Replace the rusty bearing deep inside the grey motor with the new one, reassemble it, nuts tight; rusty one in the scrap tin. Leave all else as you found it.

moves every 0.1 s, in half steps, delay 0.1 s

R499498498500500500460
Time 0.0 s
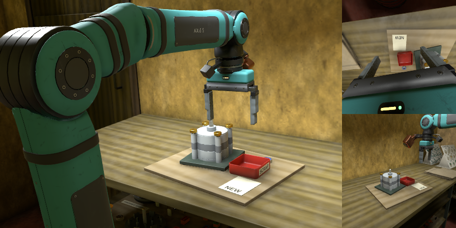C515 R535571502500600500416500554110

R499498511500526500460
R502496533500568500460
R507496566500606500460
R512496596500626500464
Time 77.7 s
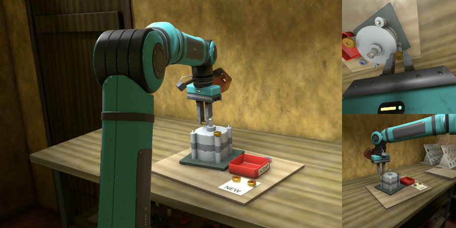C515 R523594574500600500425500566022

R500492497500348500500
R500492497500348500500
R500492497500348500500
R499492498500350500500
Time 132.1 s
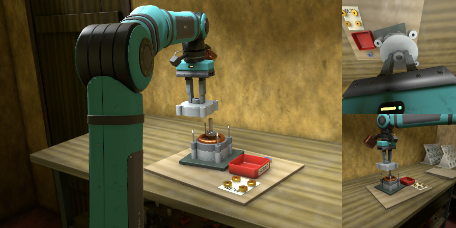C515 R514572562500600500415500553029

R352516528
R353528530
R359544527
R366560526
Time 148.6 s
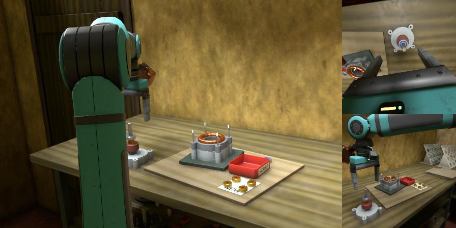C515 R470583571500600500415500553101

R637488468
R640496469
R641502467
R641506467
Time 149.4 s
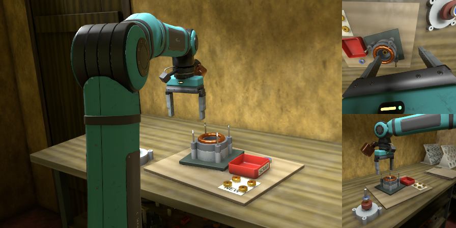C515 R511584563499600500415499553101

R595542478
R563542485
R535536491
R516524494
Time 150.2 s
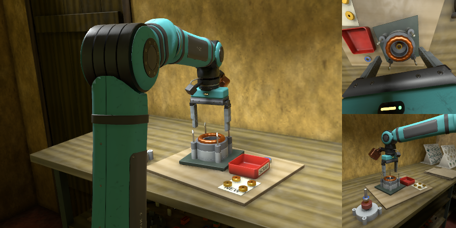C515 R527593559500600500415500552101

hold
hold
hold
R500504497
R499514498
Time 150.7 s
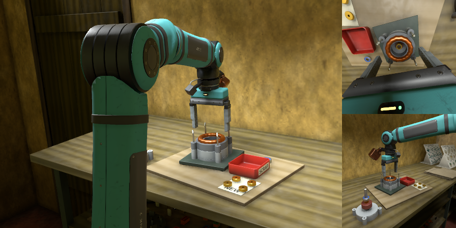C515 R527594560500600500415500552101

R499532498
R499544498
R500542497
R500532497
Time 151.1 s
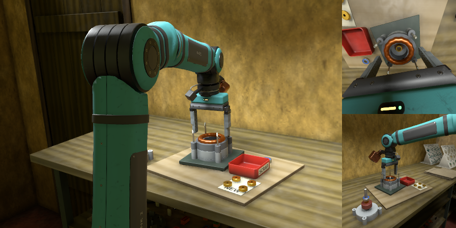C515 R527600560500600500415500552101

R500518497
hold
hold
hold
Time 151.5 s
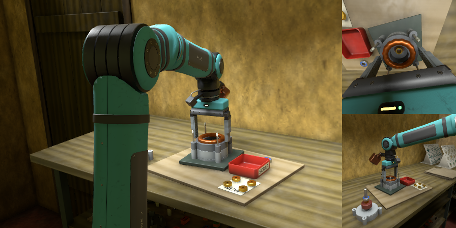C515 R527602560500600500415500552101

hold
R499498498500500500460
R499498498500500500460
R499498498500500500460
R500498497500500500490
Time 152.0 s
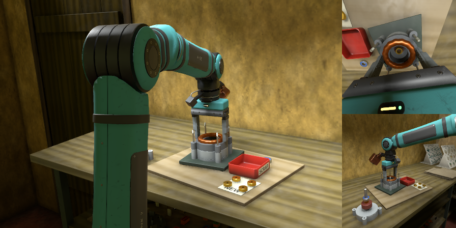C515 R527602560500600500415500553087

R502494499500500500490
R502488499500500500490
R500476497
R500460497
R499436498
R499418498
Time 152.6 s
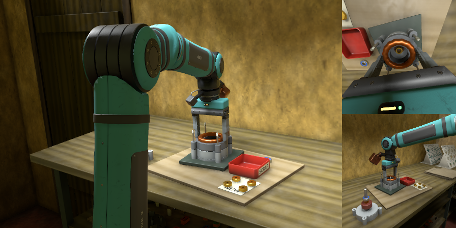C515 R527600560500600500415500552087

R500398497
R500390497
R488398513
R464424544
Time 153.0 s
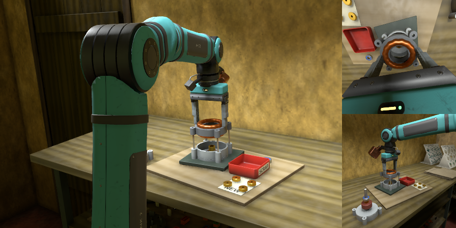C515 R527586560500600500415500552087

R439452579
R422476602
R414490612
R410502613
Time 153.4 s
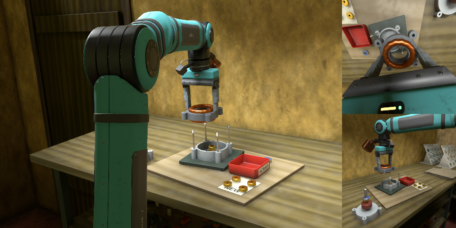C515 R518579572500600500415500553087

R411514612
R413532610
R419550602
R427572593
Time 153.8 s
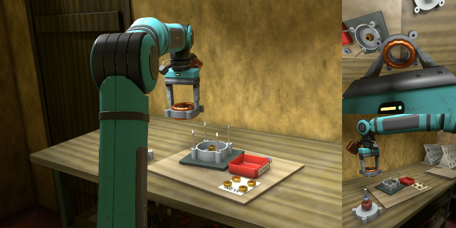C515 R504583590500600500415500553087

R439586577
R453600559
R468598539
R482590521
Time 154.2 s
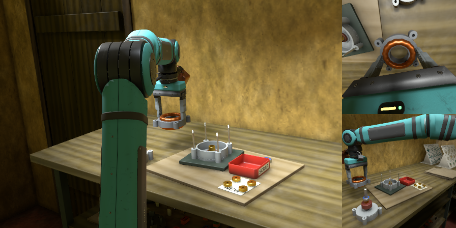C515 R494598603500600500415500553087

R489572509
R497550503
R499532498
R502520499
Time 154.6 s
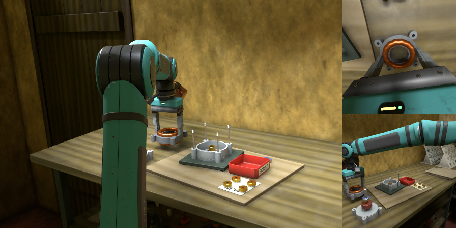C515 R492611605500600500415500552087

R502510496
hold
hold
hold
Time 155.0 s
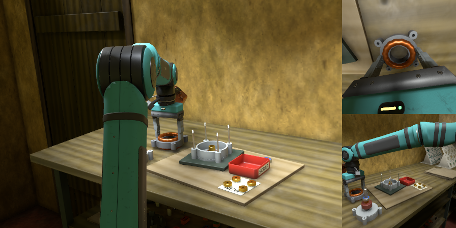C515 R492614605500600500415500552087

R502498499500500500514
hold
hold
hold
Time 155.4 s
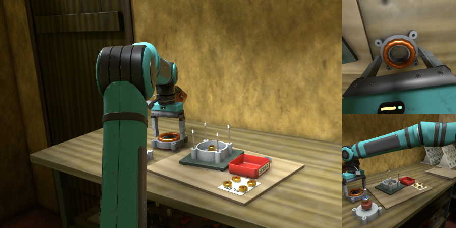C515 R492614605500600500415500552101

R500496497
R500476497
R502452493
R513420481
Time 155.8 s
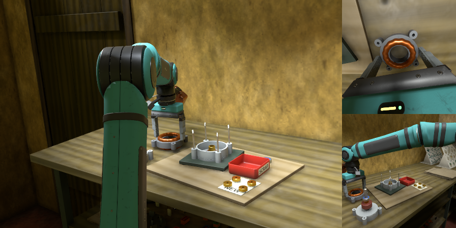C515 R492614605500600500415500552101

R525398462
R545394439
R561404418500500500460
R576426399500500500460
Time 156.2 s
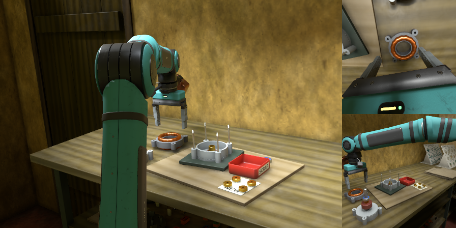C515 R497598599500600500415500552101

R584444387500500500460
R588462381500500500460
R591476379500500500476
R591492379
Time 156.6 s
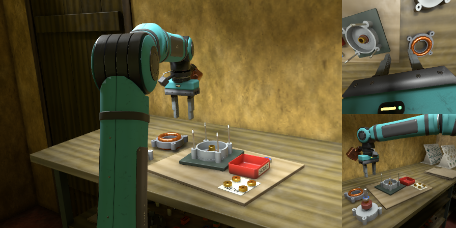C515 R510590582500600500415500553033

R588510381
R575538397
R558562420
R536568450
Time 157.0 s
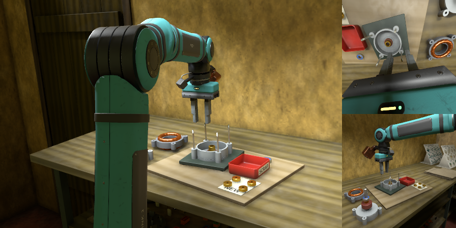C515 R523592564500600501415499553033

R520560472
R508540488
R502524493
R500510497
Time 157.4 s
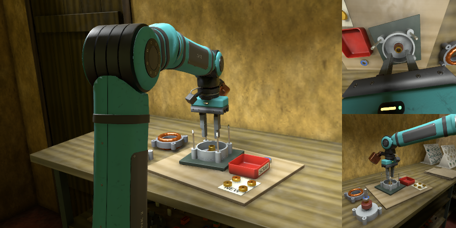C515 R527602560500600500415500552033

hold
hold
hold
hold
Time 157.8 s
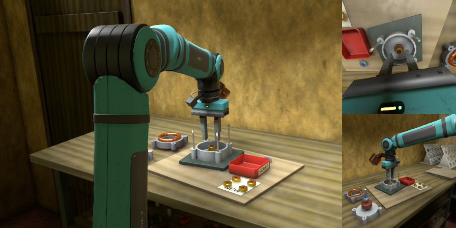C515 R527603560500600500415500553033

R500506497
R500514497
R500530497
R499542498
R499540498
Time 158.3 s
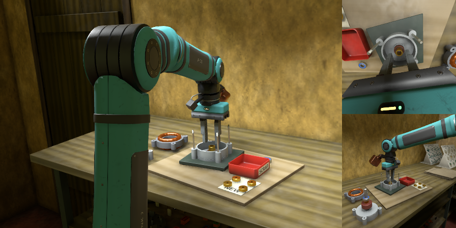C515 R527606559500600500415500553033

R499530498
R500516497
hold
hold
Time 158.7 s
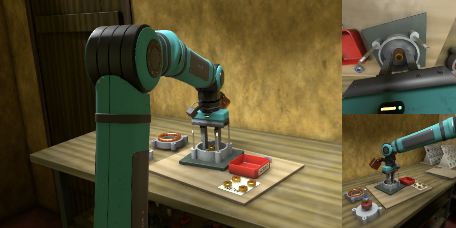C515 R526611559500600500415500553033

hold
hold
R499498498500502500467
hold
hold
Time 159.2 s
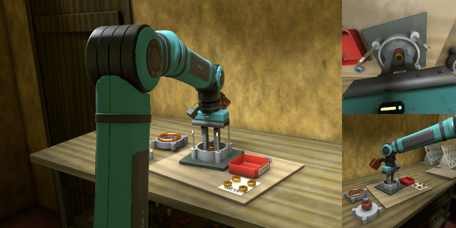C515 R527611560500600500415500553020

hold
R503488497
R507470496
R528458489
R558456479
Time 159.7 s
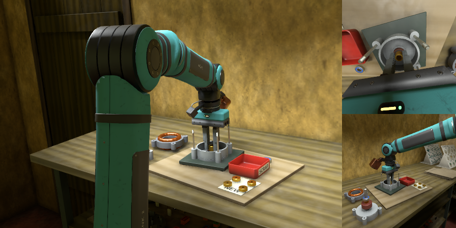C515 R527609560500600500415500553020

R592468468
R615480461
R628492458
R631500455
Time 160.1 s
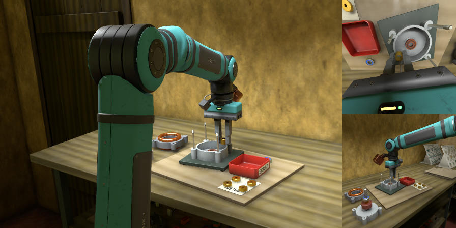C515 R539605556500600500415499553020

R625508458
R615514461
R594520468
R567524476
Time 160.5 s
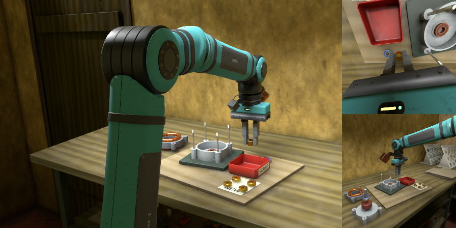C515 R561606549499600500415499553020

R541522486
R522516492
R507510496
hold
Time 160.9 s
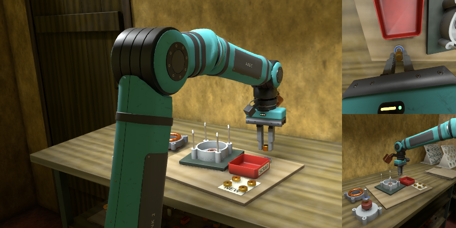C515 R568610546500600500415500553020

R499502498
hold
hold
hold
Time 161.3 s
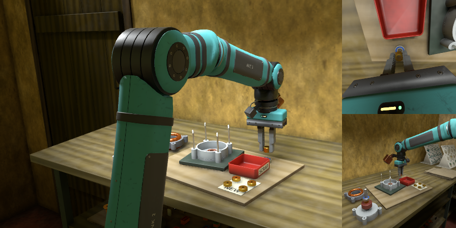C515 R568610546500600500415500553020

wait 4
R497496500
hold
hold
hold
R497506500
R496514501
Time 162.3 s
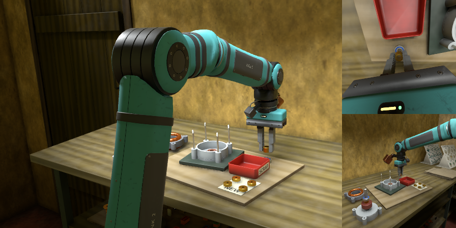C515 R568611547500600500415500553020

R496526501
R496530501
R497526500
R499520498
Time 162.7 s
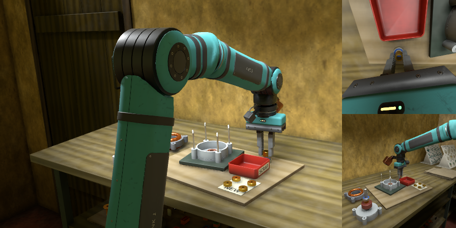C515 R567615547500600500415500553020

hold
hold
hold
R499500498500500500513
hold
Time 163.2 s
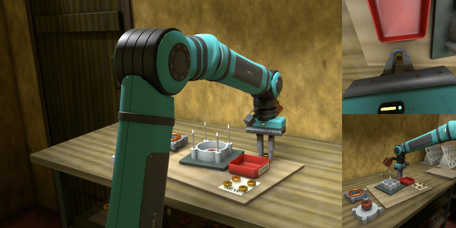C515 R567617547500600500415500553020

hold
hold
R499494498
R497476500
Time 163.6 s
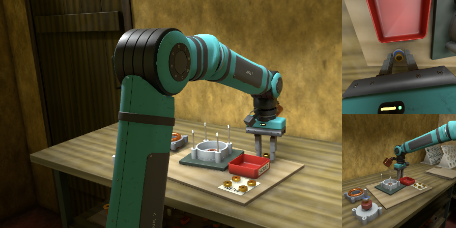C515 R567617547500600500415500553033

R491456502
R468434509
R438424517
R407430528
